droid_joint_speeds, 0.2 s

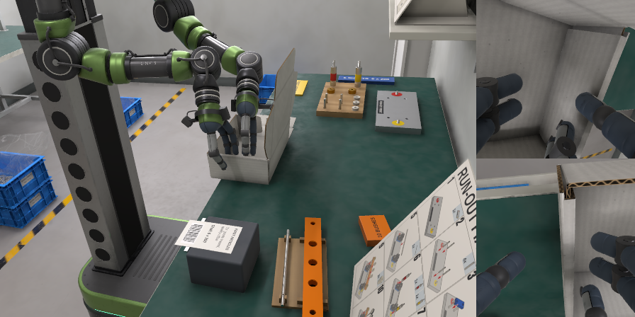R joints -17 -10 98 -42 -88 -67, 442 -197 877, 26 1 -97, -2 100 0, 53, tips 0 -34 145, 12 37 146, -12 35 147. L joints -28 9 67 75 -49 89, 481 -143 872, 9 -48 -87, 17 -86 49, 43, tips 0 25 145, 12 -35 147, -12 -35 147. Torso joints 775. Base. Camera 781 -1058 1417, -29 81 -51, 95 30 -7

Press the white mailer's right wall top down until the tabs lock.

[-0.01, -0.03, 0.20, 0.00, -0.13, -0.11, 0.60, 0.000, 0.000, 0.000, 0.000, 0.000, 0.000, 0.000, 0.000, 0.000, 0.10, -0.19, 0.60, -0.30, -0.24, 0.44, 0.75, 0.000, 0.039, 0.008, 0.000, 0.000, 0.000, 0.000, 0.000, 0.000, 0.003, 0.000, 0.000, 0.00]
